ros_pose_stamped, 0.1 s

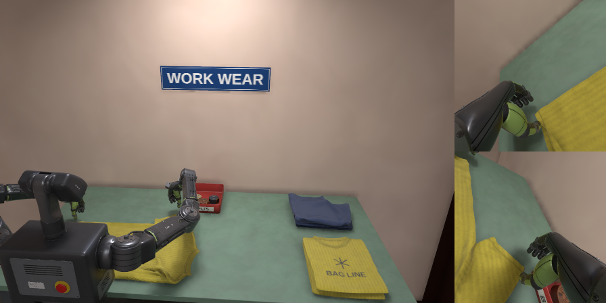R 670 -233 89, 1 0 -100, 70 71 1, 44, tips 15 17 125, 21 77 125, 4 76 125, -12 77 122, -28 79 109. L 556 240 73, 0 0 -100, -100 -2 0, 44, tips 15 -17 125, 21 -77 125, 4 -76 125, -12 -77 121, -27 -79 109. Base. Camera -819 -613 994, 92 7 -37, 7 -100 0
right_pose: {position: {x: 0.6697, y: -0.2333, z: 0.0888}, orientation: {x: 0.381, y: 0.925, z: 0.003, w: 0.003}}
right_gripper: {position: 0.0440}
right_thumb: {thumb_x: 0.0152, thumb_y: 0.0173, thumb_z: 0.1247}
right_index: {index_x: 0.0211, index_y: 0.0765, index_z: 0.1254}
right_middle: {middle_x: 0.0039, middle_y: 0.0761, middle_z: 0.1253}
right_ring: {ring_x: -0.0123, ring_y: 0.0766, ring_z: 0.1217}
right_little: {little_x: -0.0276, little_y: 0.0791, little_z: 0.1093}
left_pose: {position: {x: 0.5555, y: 0.2403, z: 0.0730}, orientation: {x: 0.714, y: -0.700, z: -0.001, w: 0.003}}
left_gripper: {position: 0.0444}
left_thumb: {thumb_x: 0.0147, thumb_y: -0.0172, thumb_z: 0.1245}
left_index: {index_x: 0.0209, index_y: -0.0768, index_z: 0.1251}
left_middle: {middle_x: 0.0042, middle_y: -0.0764, middle_z: 0.1254}
left_ring: {ring_x: -0.0125, ring_y: -0.0772, ring_z: 0.1214}
left_little: {little_x: -0.0275, little_y: -0.0793, little_z: 0.1095}
base: {forward: 0.0000, left: 0.0000, turn_left: 0.000}

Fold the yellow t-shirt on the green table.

right_pose: {position: {x: 0.6689, y: -0.2335, z: 0.0781}, orientation: {x: 0.381, y: 0.925, z: 0.002, w: 0.002}}
right_thumb: {thumb_x: 0.0149, thumb_y: 0.0166, thumb_z: 0.1248}
right_index: {index_x: 0.0212, index_y: 0.0770, index_z: 0.1254}
right_middle: {middle_x: 0.0039, middle_y: 0.0762, middle_z: 0.1253}
right_little: {little_x: -0.0270, little_y: 0.0788, little_z: 0.1096}
left_pose: {position: {x: 0.5545, y: 0.2401, z: 0.0648}, orientation: {x: 0.714, y: -0.700, z: 0.000, w: 0.002}}
left_thumb: {thumb_x: 0.0146, thumb_y: -0.0173, thumb_z: 0.1245}
left_index: {index_x: 0.0207, index_y: -0.0773, index_z: 0.1247}
left_middle: {middle_x: 0.0043, middle_y: -0.0766, middle_z: 0.1254}
left_ring: {ring_x: -0.0125, ring_y: -0.0774, ring_z: 0.1214}
base: {forward: -0.0002, left: 0.0000, turn_left: 0.000}
